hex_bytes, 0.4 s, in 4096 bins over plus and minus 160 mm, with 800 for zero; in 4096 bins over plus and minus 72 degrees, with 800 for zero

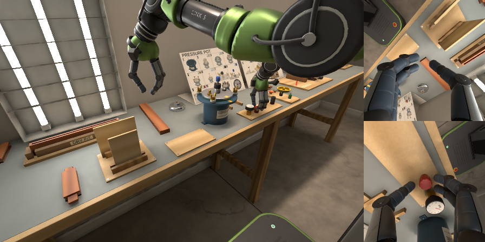R 358 386 795, 1 100 -7, 14 -7 -99, 35, tips 0 -27 145, 12 26 147, -12 26 146. L -112 185 534, 0 100 0, -97 0 25, 19, tips 0 18 145, 12 -18 147, -12 -17 147. Base. Camera 428, -2 50 87, 100 4 0

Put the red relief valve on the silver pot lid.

7F8800818800800800D738008528008007A48008007C08008037FE7FF800800800DA4800800800800800800800800800800800800
